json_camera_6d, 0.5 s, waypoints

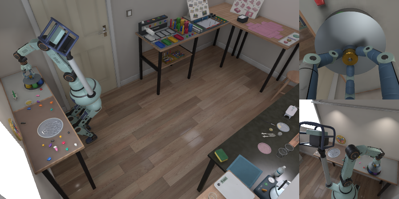R -1181 -234 2040, -1 70 71, -96 -20 18, 33, tips 0 -23 147, 24 9 147, -20 15 146. Base. Camera 1411, 1 -70 -71
{"arm": {"position": [-1.181, -0.234, 2.040], "rotation": [-0.268, 0.686, -0.677, -0.963, -0.195, 0.184], "gripper": 0.033, "thumb": [0.000, -0.023, 0.147], "index": [0.024, 0.009, 0.147], "middle": [-0.020, 0.015, 0.146]}, "base": [0.000, 0.000, 0.000]}

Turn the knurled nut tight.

{"arm": {"position": [-1.173, -0.287, 1.996], "rotation": [-0.268, 0.686, -0.677, -0.963, -0.196, 0.183], "gripper": 0.060, "thumb": [0.000, -0.038, 0.146], "index": [0.034, 0.019, 0.146], "middle": [-0.033, 0.019, 0.146]}, "base": [0.000, 0.000, 0.000]}
